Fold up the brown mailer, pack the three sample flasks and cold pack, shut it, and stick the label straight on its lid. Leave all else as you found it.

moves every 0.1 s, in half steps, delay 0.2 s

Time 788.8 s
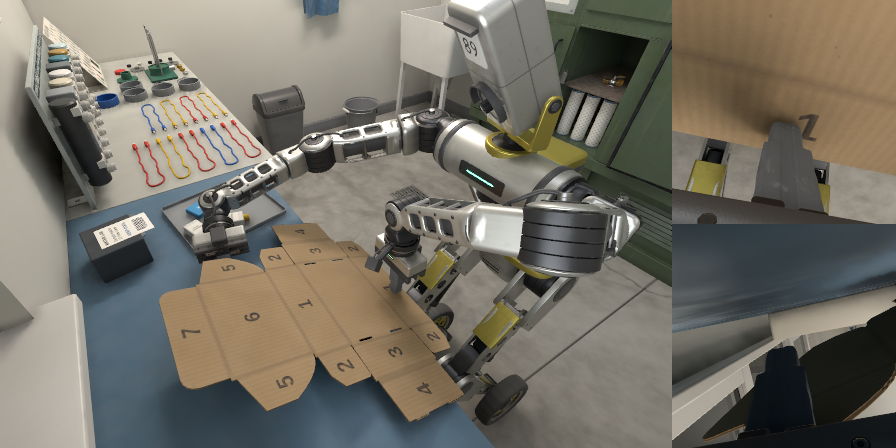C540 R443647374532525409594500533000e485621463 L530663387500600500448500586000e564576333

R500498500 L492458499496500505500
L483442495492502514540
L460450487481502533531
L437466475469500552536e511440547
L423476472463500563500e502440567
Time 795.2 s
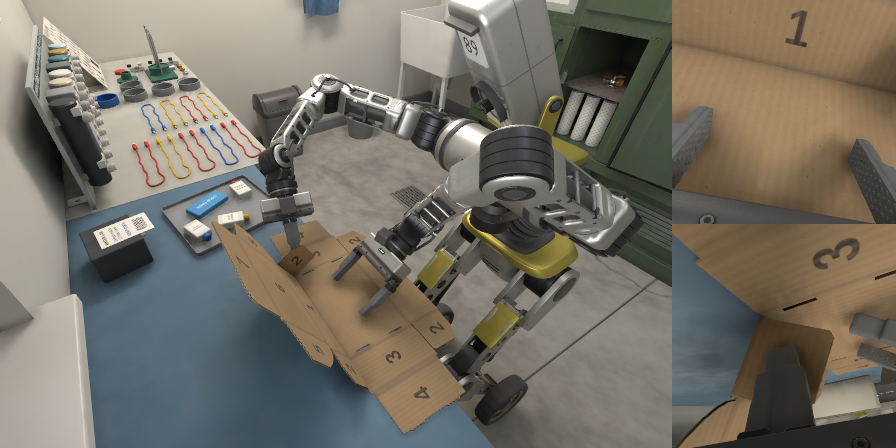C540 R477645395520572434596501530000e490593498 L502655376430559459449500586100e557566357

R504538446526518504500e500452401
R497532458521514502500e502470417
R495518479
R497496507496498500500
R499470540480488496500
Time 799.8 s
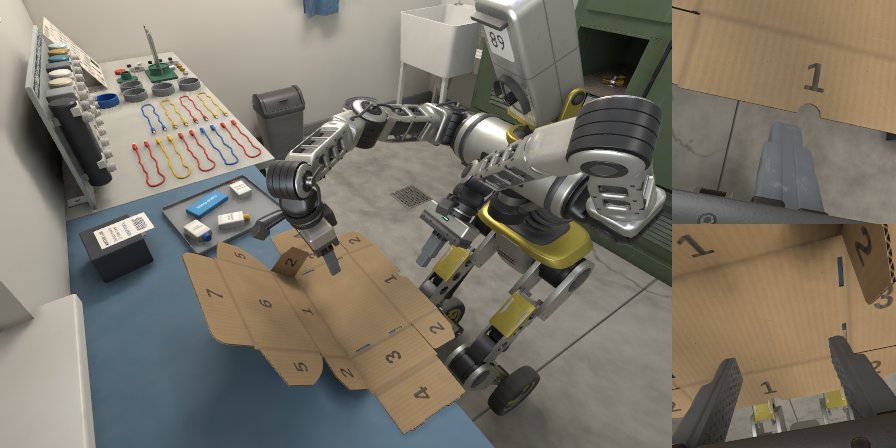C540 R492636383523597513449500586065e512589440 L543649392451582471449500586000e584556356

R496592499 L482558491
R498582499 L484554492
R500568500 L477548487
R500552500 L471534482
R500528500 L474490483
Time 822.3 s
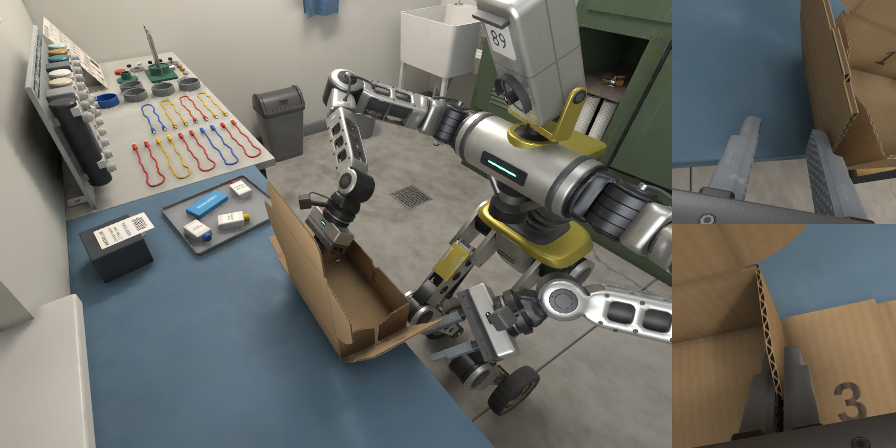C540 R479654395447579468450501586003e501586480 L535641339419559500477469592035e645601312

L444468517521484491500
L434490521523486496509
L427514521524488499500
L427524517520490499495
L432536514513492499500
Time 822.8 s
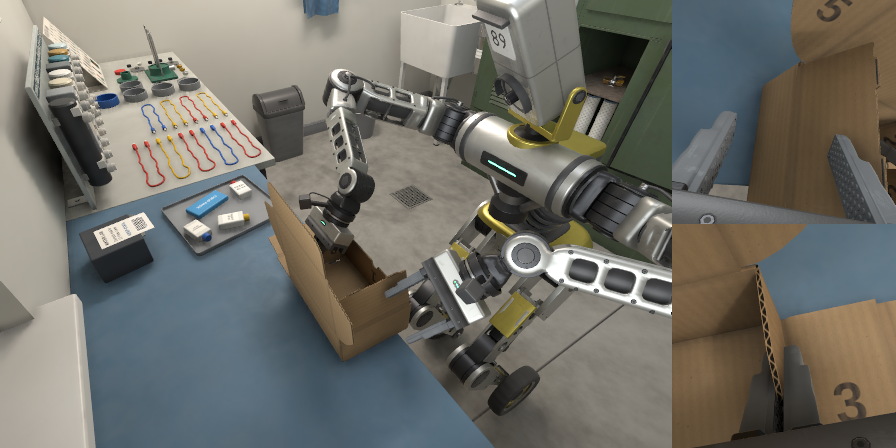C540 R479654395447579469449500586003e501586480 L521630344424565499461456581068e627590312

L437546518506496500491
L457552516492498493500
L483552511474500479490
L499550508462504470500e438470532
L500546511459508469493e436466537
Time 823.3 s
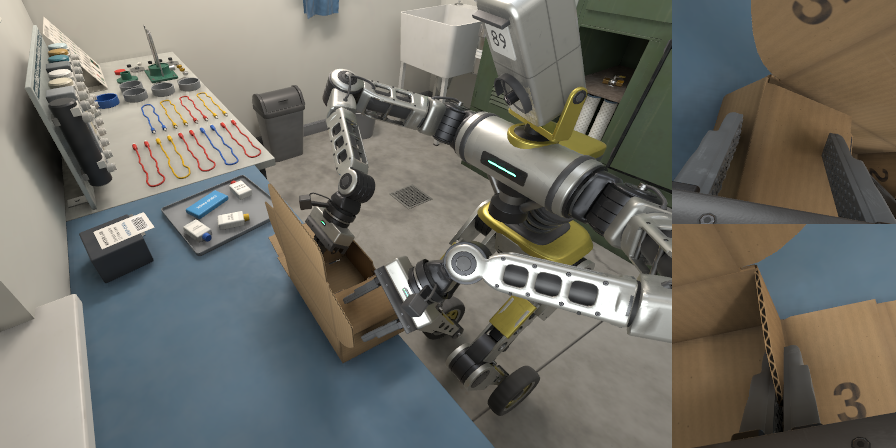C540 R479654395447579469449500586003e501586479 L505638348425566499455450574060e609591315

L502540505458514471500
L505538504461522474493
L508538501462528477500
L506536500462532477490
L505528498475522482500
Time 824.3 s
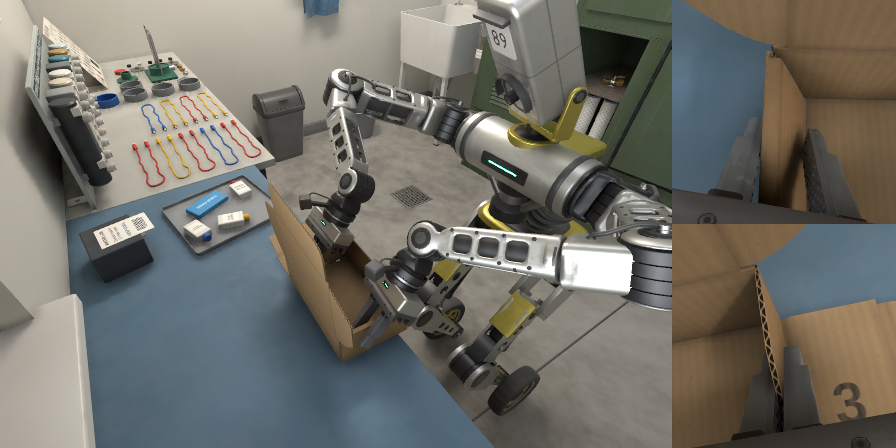C540 R479654395447579469449500586003e501586479 L507649347446578468465513593028e592582325

L501510492513480505490
L500510494506490500490
L500510496501496498491
L500510496497498497492
L500510496497498497493
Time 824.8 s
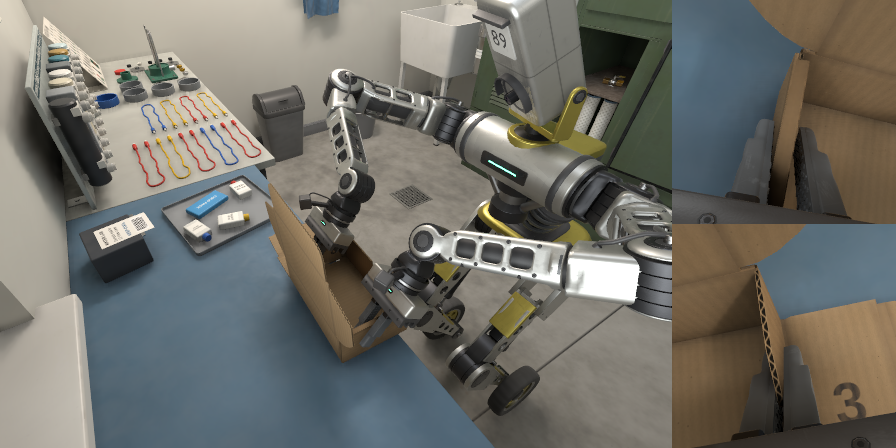C540 R479654395447579469449500586003e501586479 L508649346446579470450498586016e594584324

L499510497497498497493
hold
hold
hold
L499504497500492500500
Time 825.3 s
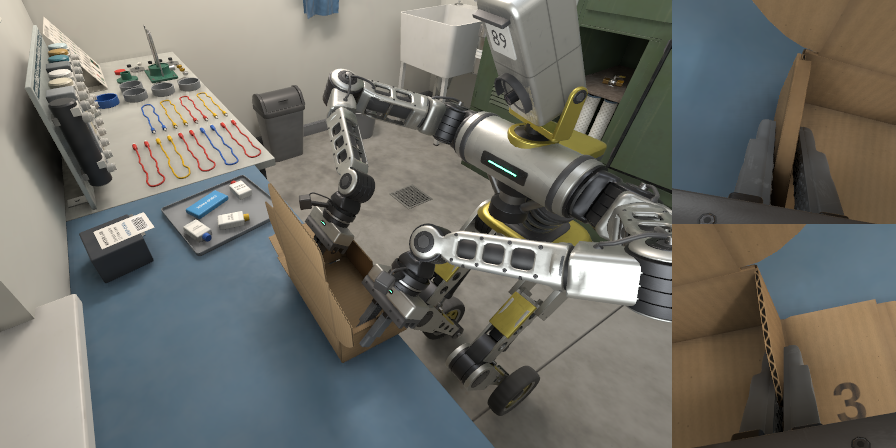C540 R479654395447579469449500586003e501586479 L508649346446579470449498586014e594584323

L497500497506486502500
L497498497507482503494
L497498497507484503495
L496498499506488502494
L496498499504492501494
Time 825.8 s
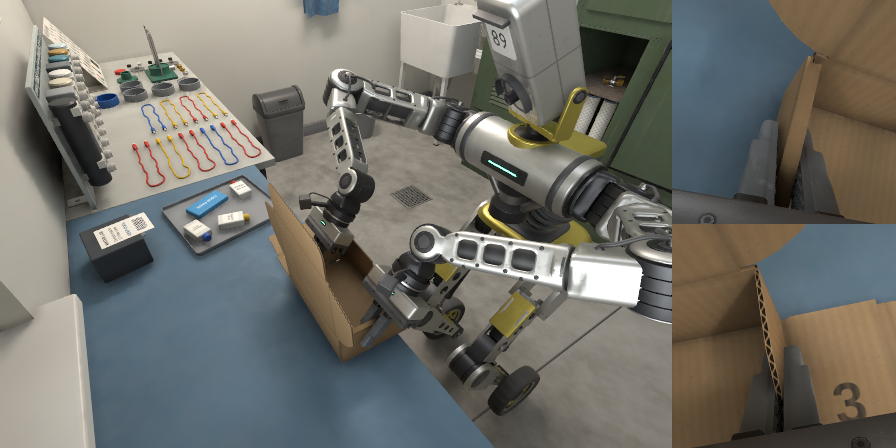C540 R479654395447579469449500586003e501586480 L508649345447579469444494582011e594584323

hold
hold
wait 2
L496506499493508495500
L496510500486518492505e493492508
L496514500486514492500e490492509
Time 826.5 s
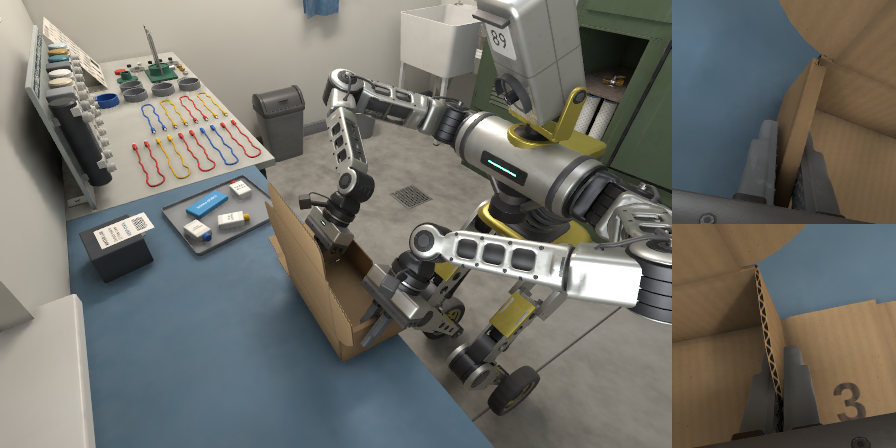C540 R479654395447579469449500586003e501586480 L508648345447579469441492581011e594585323

L497518501491504494500e486498509
L497524501493498495500
L497528501496498494500
L497532501498498495500
L497534501
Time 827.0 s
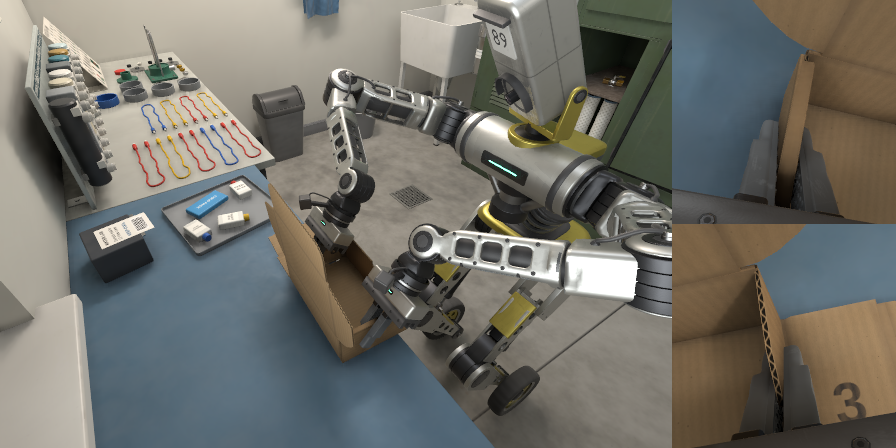C540 R479654395447579469449500586003e501586479 L508650345447578467449502586011e593583324

R501522498 L499530502
R501518498 L499528502497496497510
R501514498 L499528502493496495500
R501508498498498499521 L500524500491496494500
R501502498 L499524502491496496500
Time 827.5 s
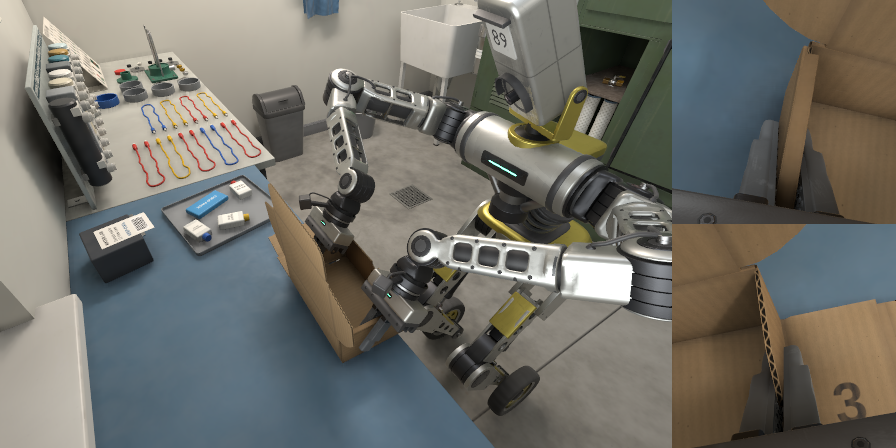C540 R479654395447579469449500586003e501586479 L508652345447579468450502587020e592584324

R502488501500498500510 L498526499489496496500
R508448507 L500532500489498496500
R516410519497496501490 L501534496490498498500
R517410545489488500500
R511434571482480502492
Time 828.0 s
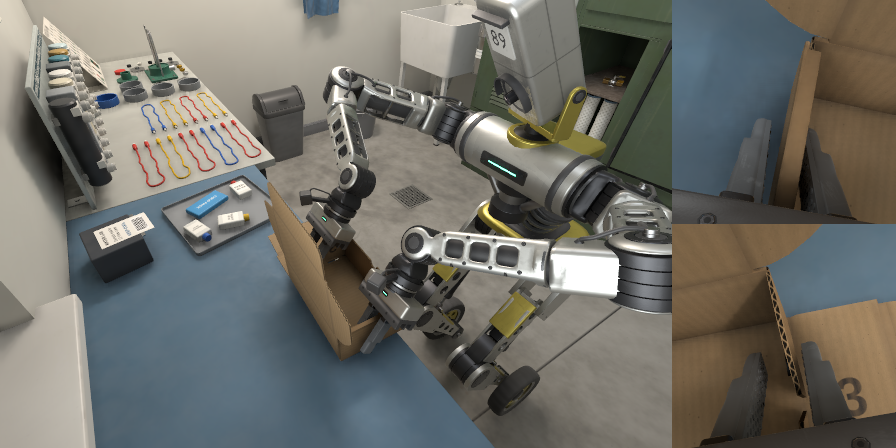C540 R480649396447579469449500586027e502583481 L508653345451580464450508586020e590584326

R508474589478476502500
R511510597478474502500
R517536599480476503500
R520552596482478502491
R521562588482480502500
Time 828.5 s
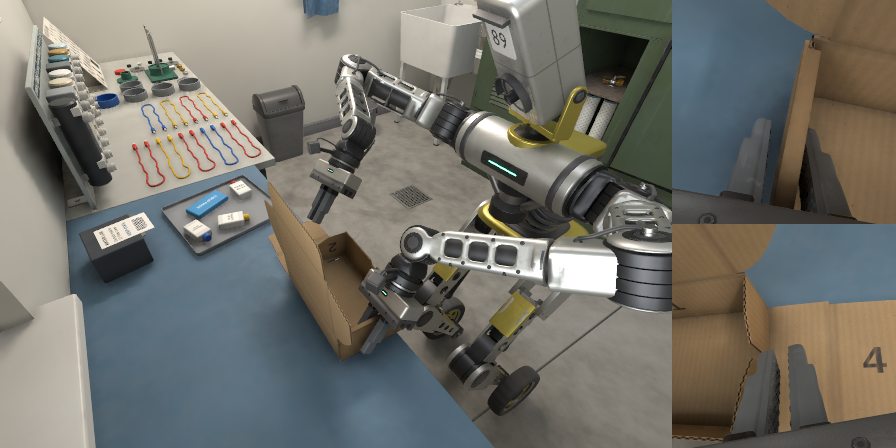C540 R484635415454571448434512574009e510588516 L508653345452580464450509586020e589584326

R519570578485484500500
R512580552491490501500
R506584522
R502556505
R499522502
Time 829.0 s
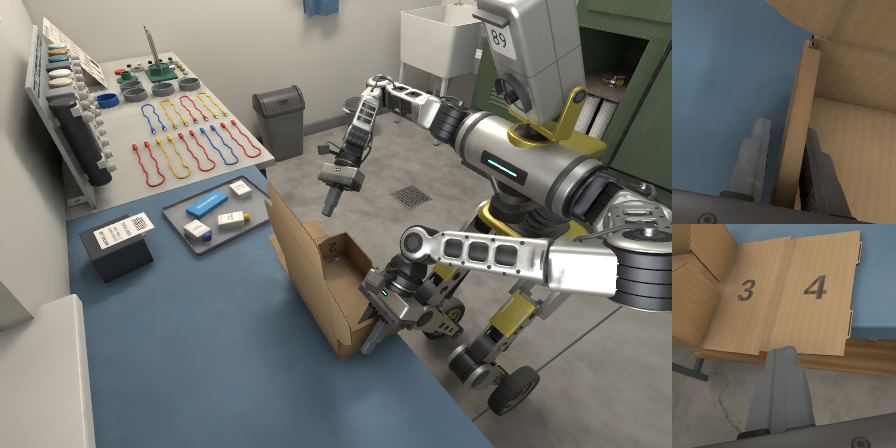C540 R490652437463561430422520560000e532610543 L508653345452580464450509586020e589584326

hold
hold
hold
hold
R494502498
hold
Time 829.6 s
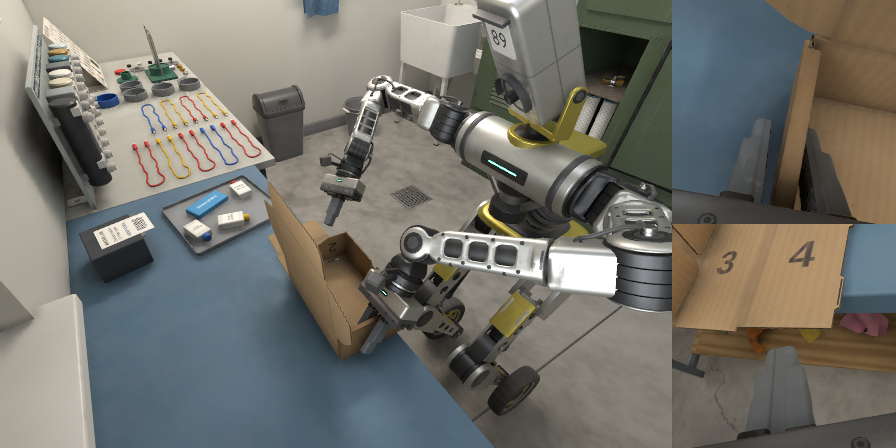C540 R491659438463562430422520560000e533611544 L508653345452580464450509586020e589584326

R494502498
hold
hold
hold
L497514501505500509486
L493498506514502514500
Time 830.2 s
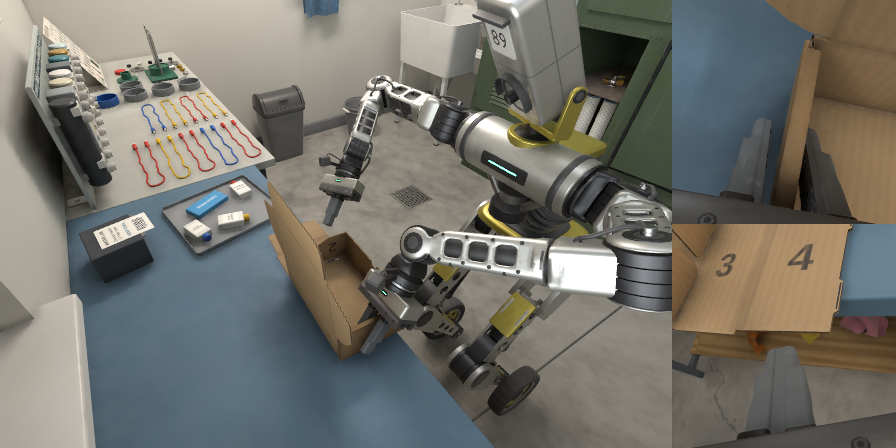C540 R490659438463562431422520560000e532611543 L508653345452580464450509586020e589584326

L495494502508502514500
R501504498 L499496497499500508500
R498526489 L505498498497498503500
R493548474 L511500500497496501497
R480538462500498500500e447492460 L513500499499494502497e502498501
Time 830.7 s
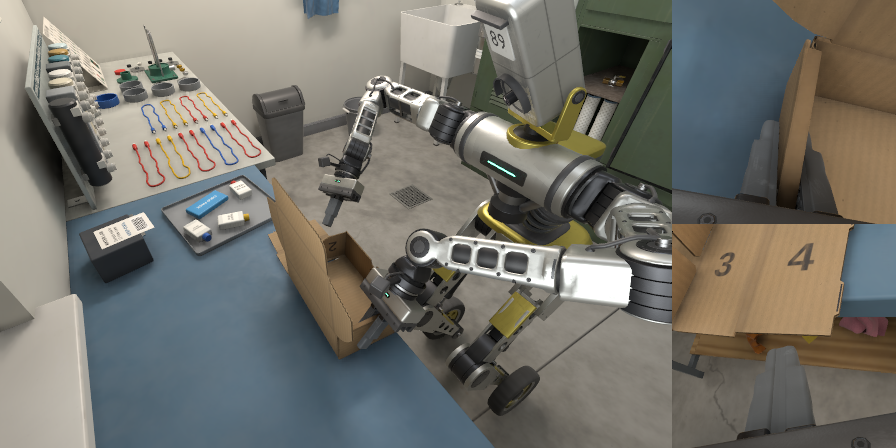C540 R490659438463562431422520560000e532611543 L507652346447580471451499587009e592585324

R471510459 L513500499e504496500
R479470472 L507504498499498502500
R490438487498500499510 L502508501
R501426487497502497507 L502510501
R500426478495504496519
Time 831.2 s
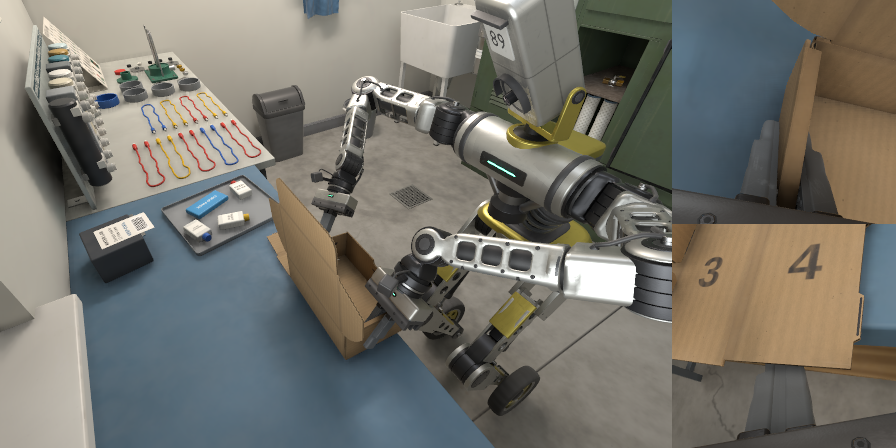C540 R485663429464562430422520559000e521608535 L510652346447579468448499585009e594584324

R502428468490508492500
R503430460487512489515
R500432457491516486500
R498436456496518483513e466460456
R492440454498518482500e465452448
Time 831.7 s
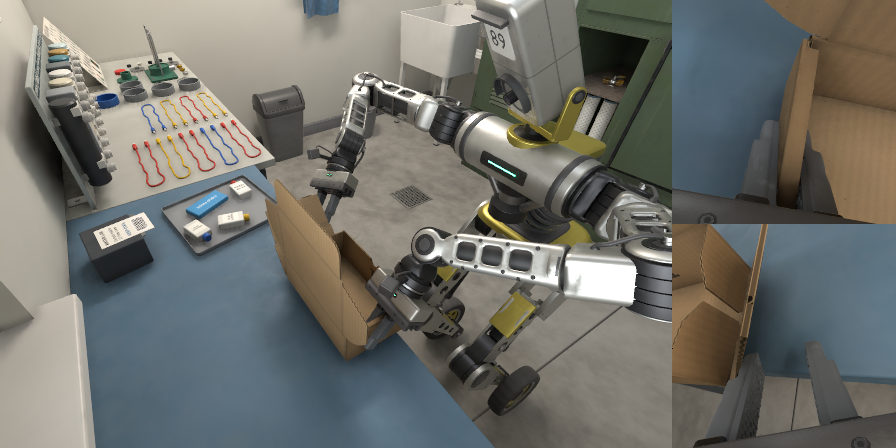C540 R486643423463560429427529562034e519604533 L510652346448579468447499585009e594584323

R489450451501518481513
R490474438495516479500
R487498428490514477509
R483518429489512479500
R480528430491508484496
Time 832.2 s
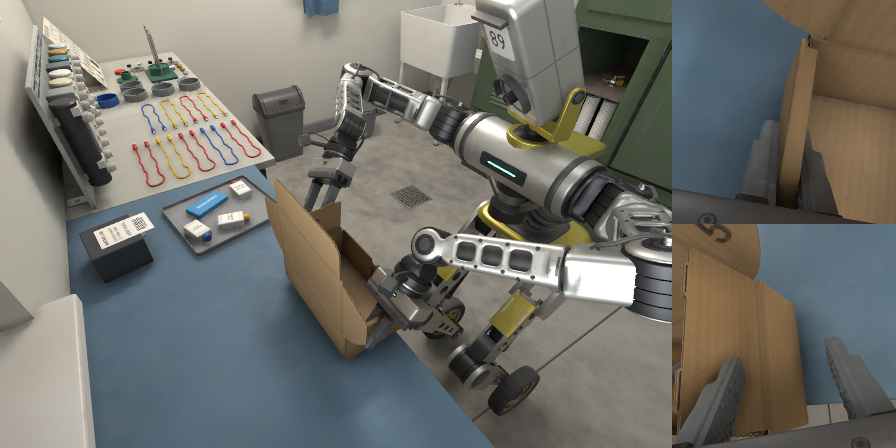C540 R484629409463564433444542572059e509593518 L510652346448579469447499585009e593584324

R483540433495506490500 L499508502
R490548443501504496495
R499550465518500509500e484492436
R504548489538498519489
R506540500547496523500 L500506500499504504500
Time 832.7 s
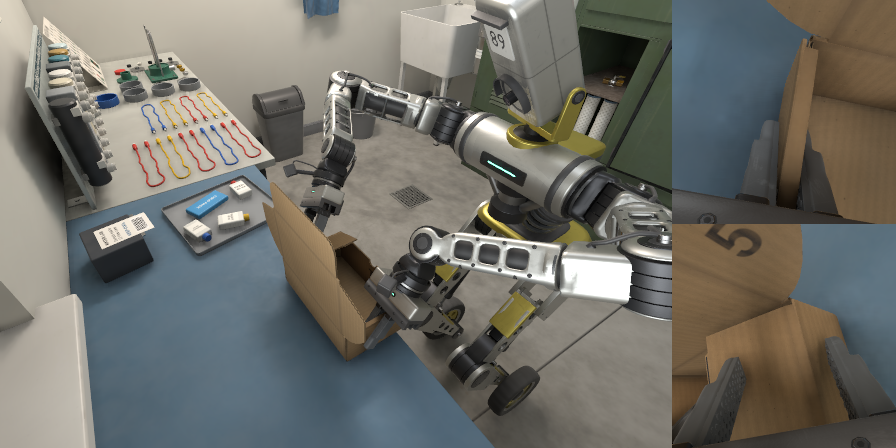C540 R480637391467566432456552573060e502593500 L510652346449580467446500584009e593584324

R507538503547492523494 L497506503
R503534508544484524500
R503534508542476525493
R500530511540472524496
R500528511537472521490
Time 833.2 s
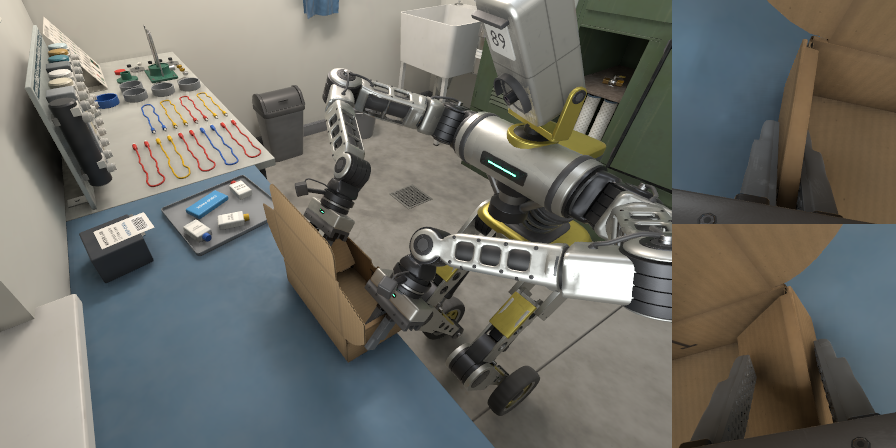C540 R481646391454578458444511582044e501586484 L510653346450580468447500585009e593584324

R496518511521486512489
R498510506503500499490
R494510509494512493490
R492508510490518492490
R492506510487524489490e500502506
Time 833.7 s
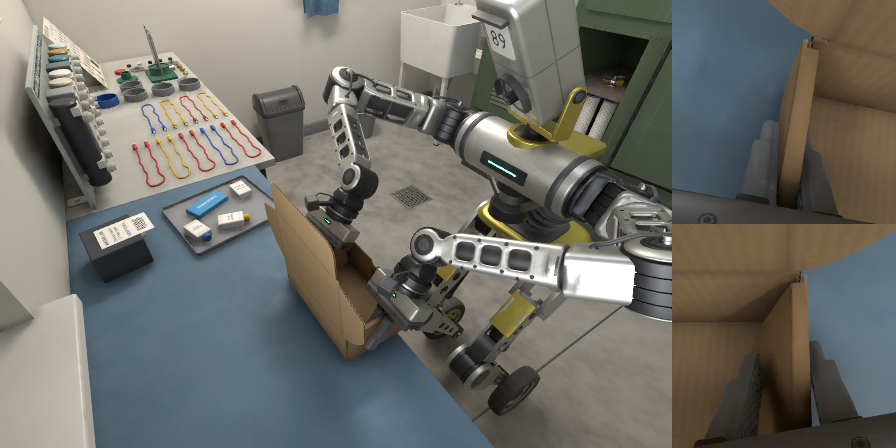C540 R480650393447578467433486573031e501584479 L510653346449580468447500585009e593584324

R490502509485528488490
R490500509485530490490
R491498507486526492491
R491498505491516496493
R495498502498508499494
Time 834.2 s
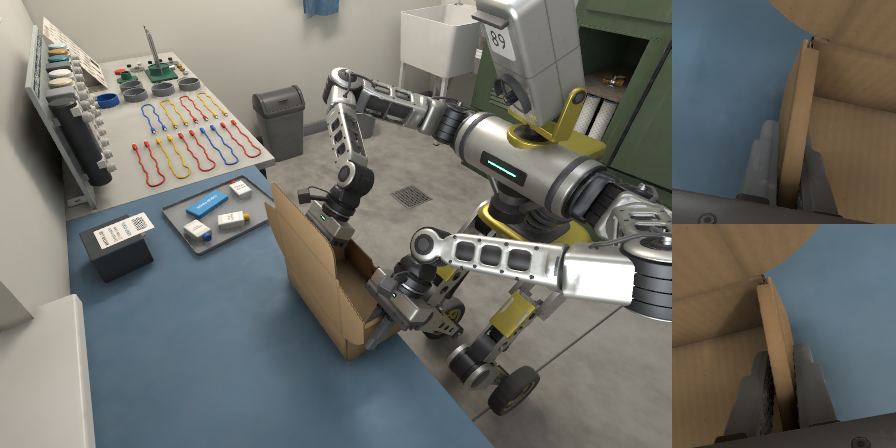C540 R479650394449579467450503587015e501585481 L510652346449580468447500585009e593584324

R496498500500504500494
R496498500500504500494
hold
hold
R497502501507494505500
R497506501512484509505
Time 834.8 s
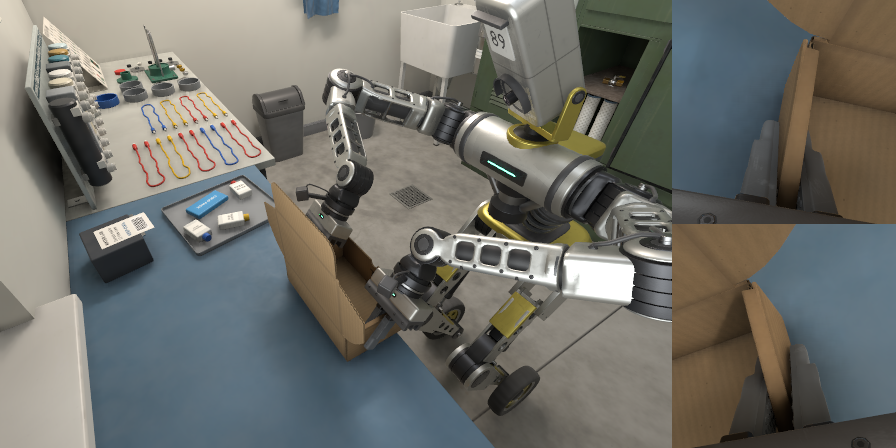C540 R479649394448579467455507589011e501586482 L510652346449580468447500585009e593584324

R499510502512488507500
R499516502509498504507
R499522502507502503500
R499526502
R499528502
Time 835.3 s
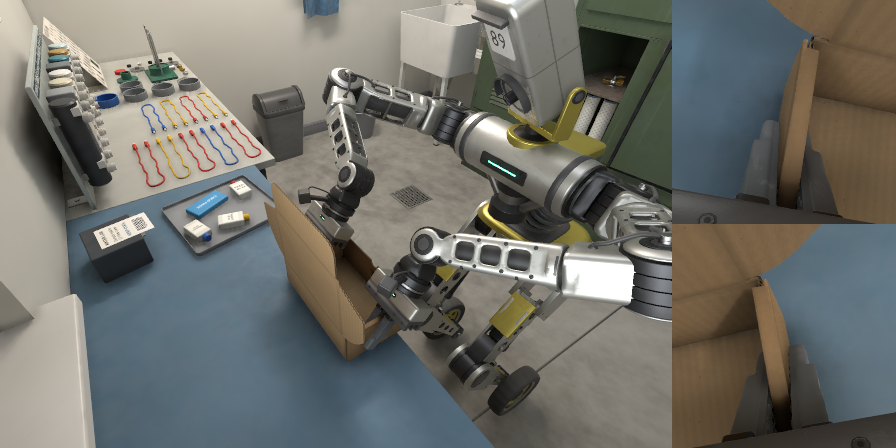C540 R478650394447579468447499585011e501585481 L510652346449580468447500585009e593584324

R501530503
R500528504
R500528504506504502510
hold
R500526504507502503500
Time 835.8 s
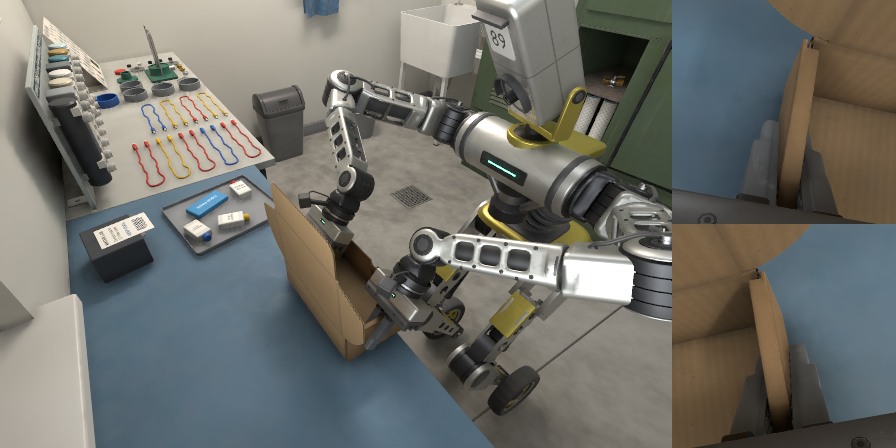C540 R478652394447579469447498585011e501586480 L510653346449580468447500585009e593584324

R499526502509502506500
R497526501510502508500
R497530501507502509500
R498534499505502509500
R500536500
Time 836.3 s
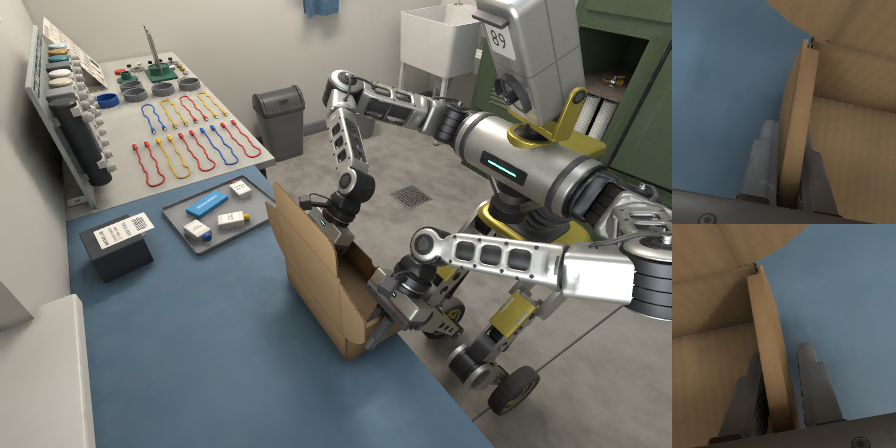C540 R478653395446580473447493585021e501586478 L510652346449580468447500585009e593584324

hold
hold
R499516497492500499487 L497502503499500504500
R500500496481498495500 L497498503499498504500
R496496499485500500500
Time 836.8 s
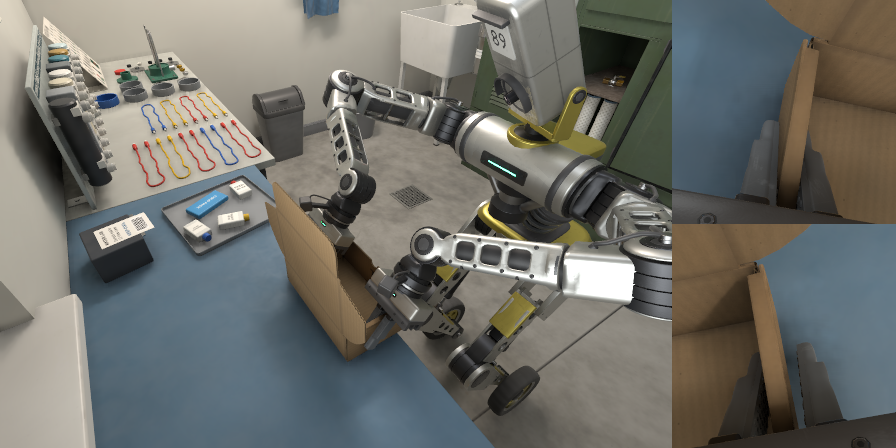C540 R478653395446580474447491584021e501586477 L510652346449580468447500585009e593584324

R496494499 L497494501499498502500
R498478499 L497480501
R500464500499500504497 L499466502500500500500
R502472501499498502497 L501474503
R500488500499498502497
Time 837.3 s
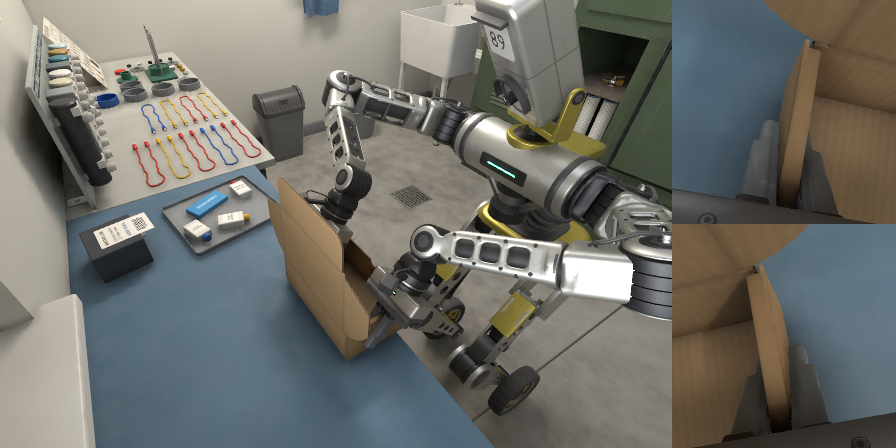C540 R478651394449580467446500584010e501586482 L510650346448579466445500584009e593583324

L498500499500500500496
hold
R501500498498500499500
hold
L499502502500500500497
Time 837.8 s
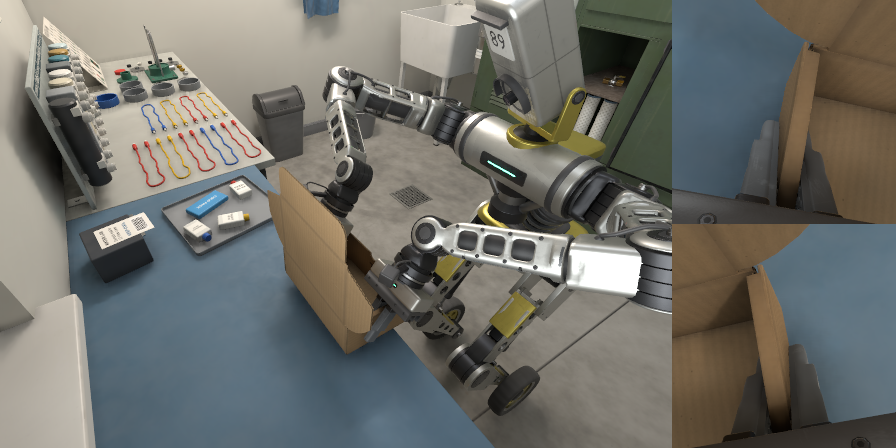C540 R478647394449579467446500584010e501585482 L510647346448579466445500584009e594582324

hold
L499500502500500500497
L500500500500500500497 B501500499
B508500495
B522500488
B537499480
R498504499 L496504500 B548499473
R499502502 B555499468
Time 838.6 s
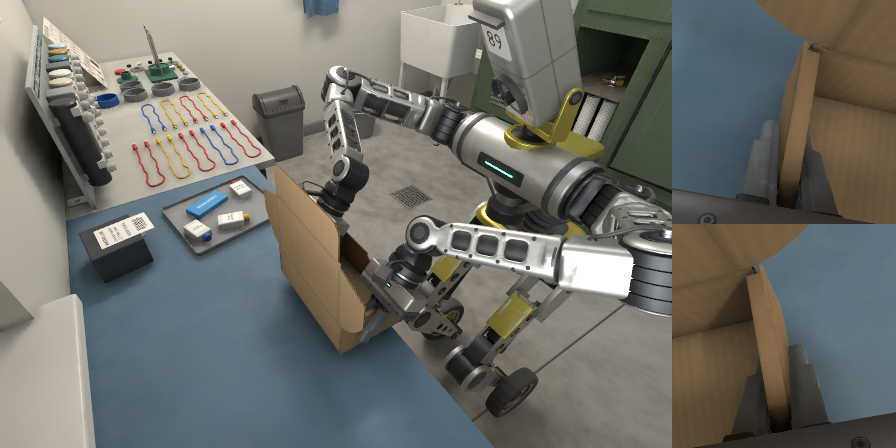C540 R474647395448579467447500585010e499585482 L505646346448579467447500585009e589582323

B559498467
B557498468
B550498471
B539499477
B526500485
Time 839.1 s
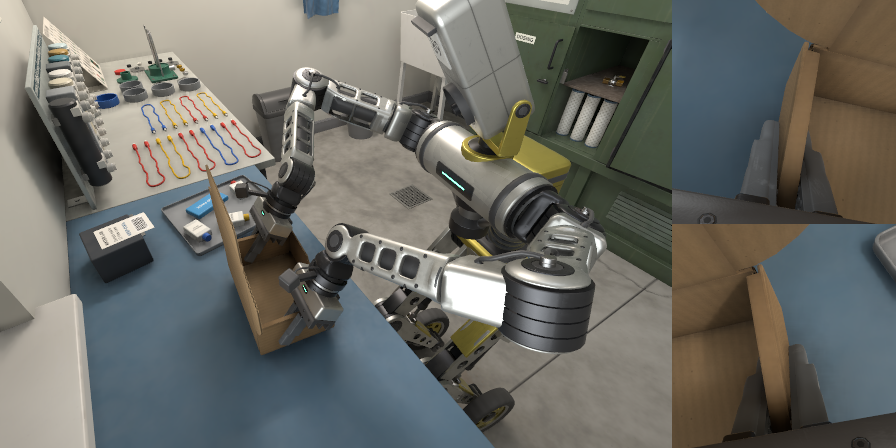C540 R444648397445579474457500590010e478585482 L469647345445579473457500590009e549582313

R503498497 B511500493
hold
hold
hold
hold
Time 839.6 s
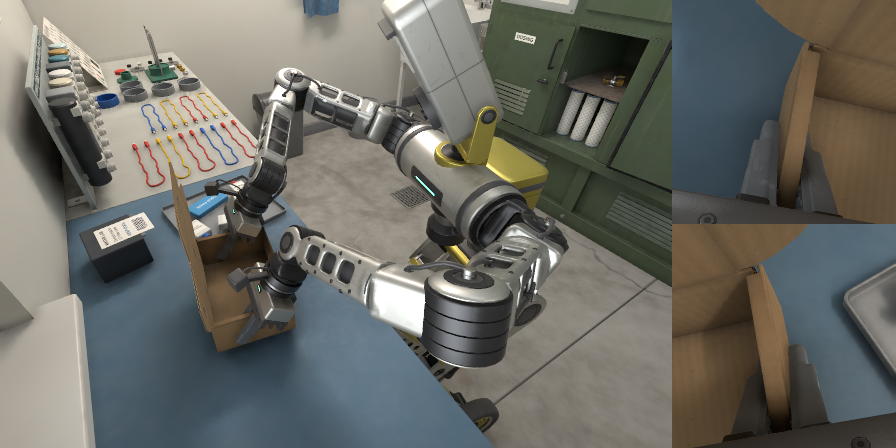C540 R431647400443579477462500592010e470585482 L453647347443579476461500592009e532582310

hold
R493510497500500500500 L493512497
R485522494 L485524494
R487524495 L487526495
R494516498499500502521 L494518500500500500521
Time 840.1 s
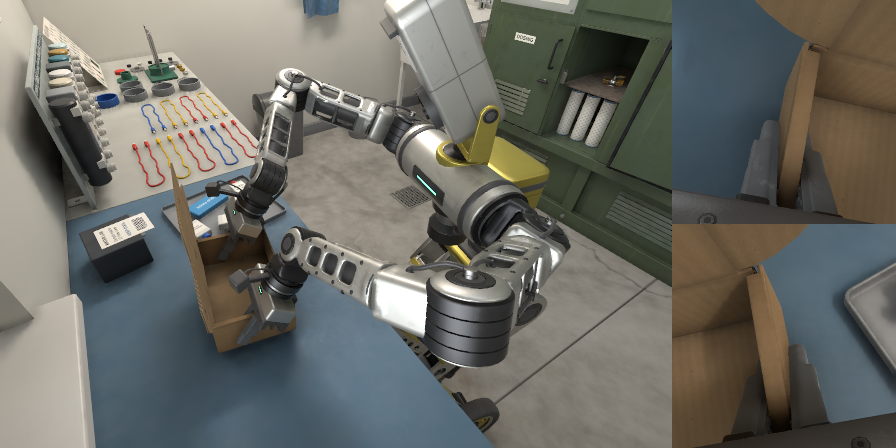C540 R431649399443579477462500592010e470585482 L453649346443579476461500592009e532582310

R498508499 L497510501
hold
hold
R500502500 L501502498
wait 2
R515462506500500500505 L515460506500500500505
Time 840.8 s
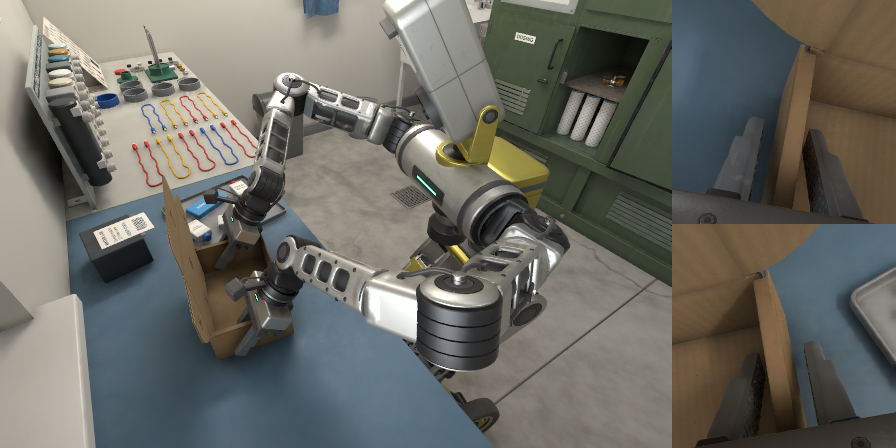C540 R429652399443579477462500592031e469587480 L451652346443579476461500592030e530585310

R528422515501500498514 L531418510502498501510
R527402534501500492500 L539396505513486501500
R515416555507502483510 L537404493526472495500
R489450584511504472500 L528428479540458492500
R467484605515506461508 L517452468550446492503e533496481
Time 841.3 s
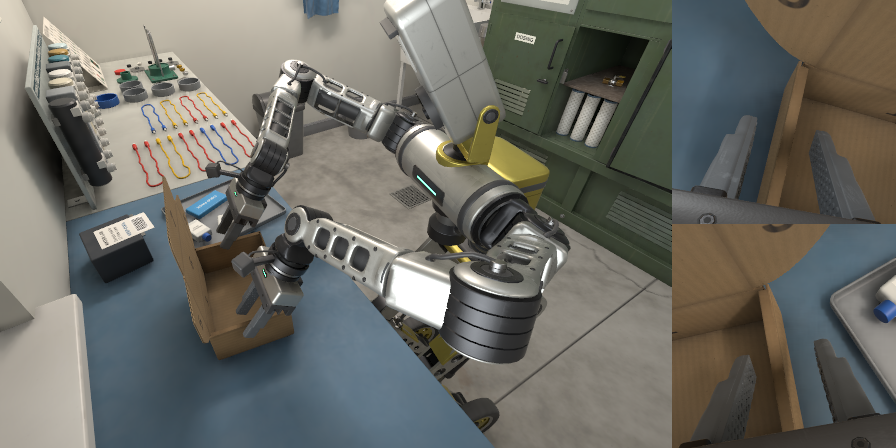C540 R434636404446581478462500592054e472581486 L458635347446581478455494589040e536578309

R463514617516506455500 L510468463555440491500e527504480
R473530614516506453500 L508470462555440491500e525510480
R496548599516506459500 L508472462553442491500e523512481
R516558575513504466500 L508472464553442491503
R516540543508504480500 L507470466555442491500
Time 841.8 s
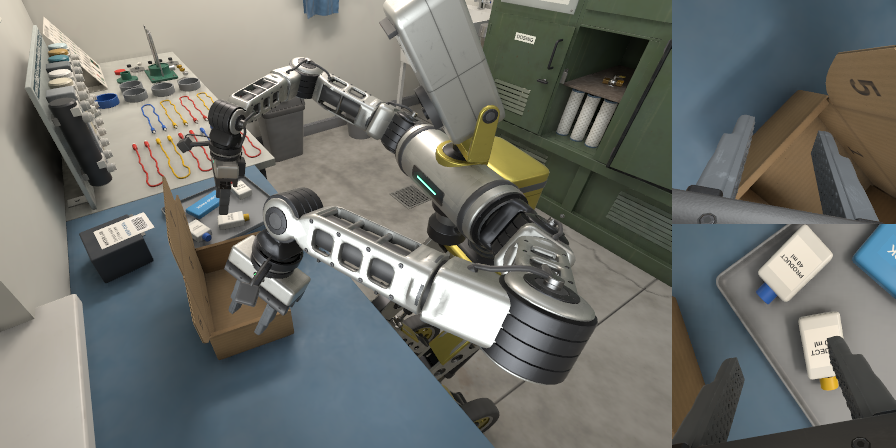C540 R427636432480598492467501594063e476583498 L462623338460591495417466545043e545577304

L506470464555442491500
L505470461555442491500
L504468463553442491500
R500500500 L503468465554442489500
L503466465555442491504e527508487
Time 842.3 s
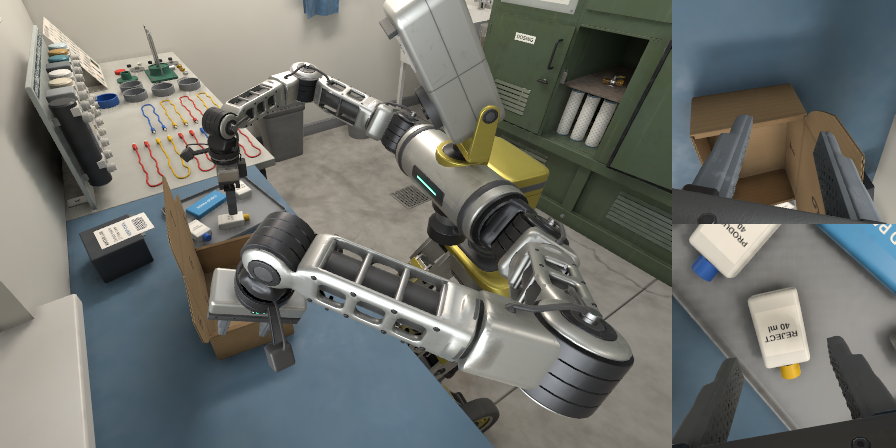C540 R430643440492600497469500595063e476587501 L464615328462590522409468476046e552582298

L504466463555440491500
L501466464550444492500
L500480478530466495500
L498494493
L500500500500500500500
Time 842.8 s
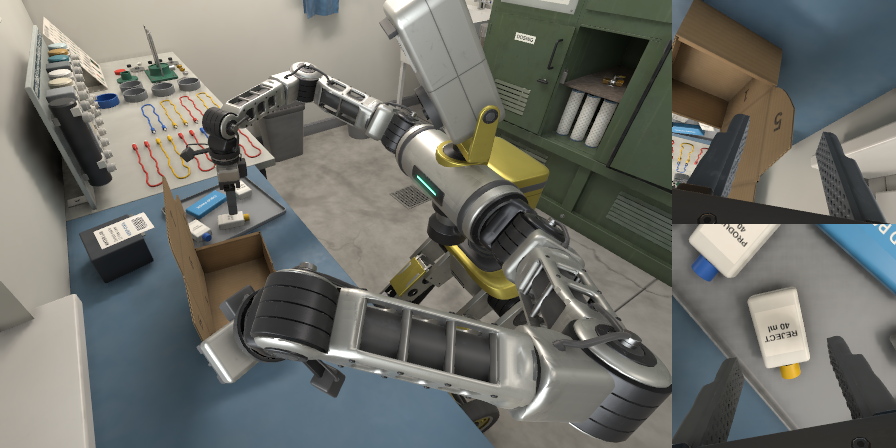C540 R430643440492600497469500595063e476587501 L465606318452577541435500424050e559585295

hold
hold
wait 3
R504500501 L502500501
hold
R502498501
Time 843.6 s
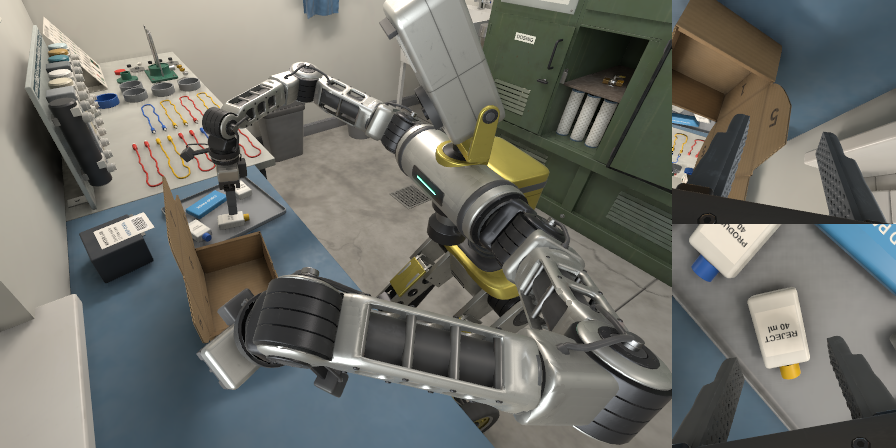C540 R430643440492600497469500595063e476587501 L465606318452577541436501423050e560585294

hold
hold
hold
R489532496500500500496
R480560492500502500500
R483564493e487516484
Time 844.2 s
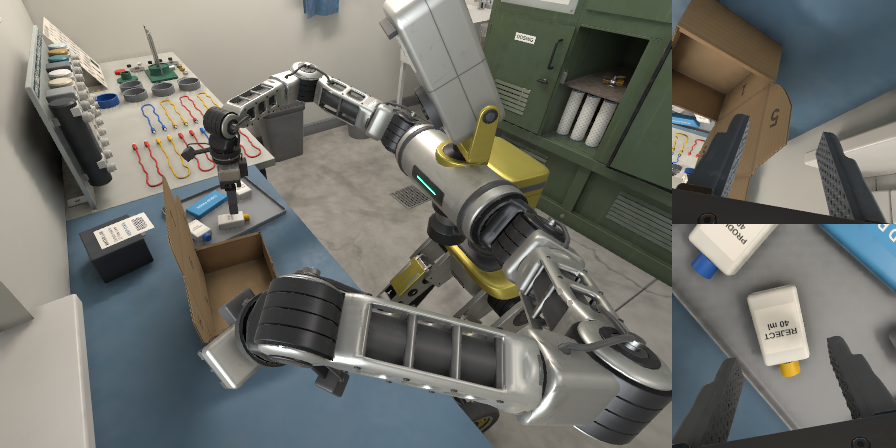C540 R430643440492600497469500595063e476587501 L465606318452577541436501423050e560585294

R493548495
R496526499
R497510501500500500480
hold
R502498501
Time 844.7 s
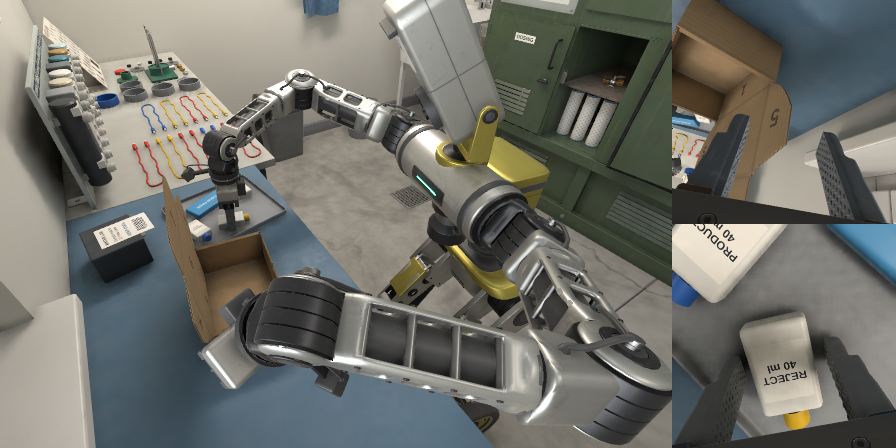C540 R427656439492600497470500595045e474591498 L465606318452577541436501423050e560585294

R500490500
R500478500500500500495
R500456500
R500440500
R501456498
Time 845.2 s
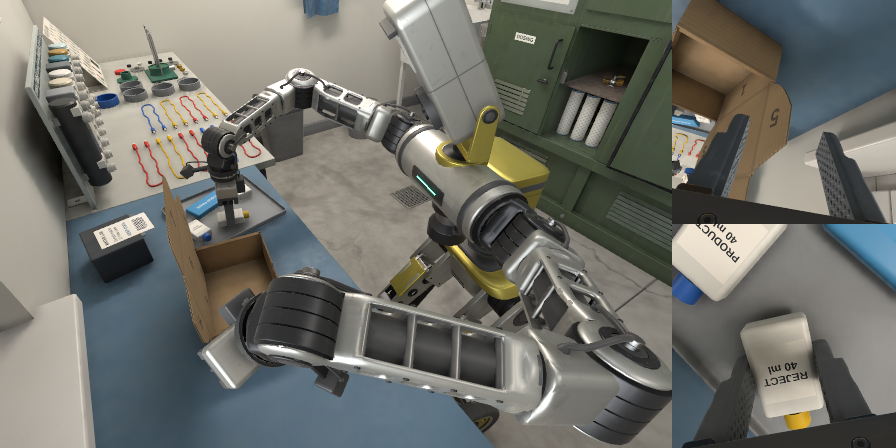C540 R427653439492600498470500595042e474590498 L465606318452577541436501423050e560585294

R501484498
hold
hold
R502460468500498500500
R507426434500494500500
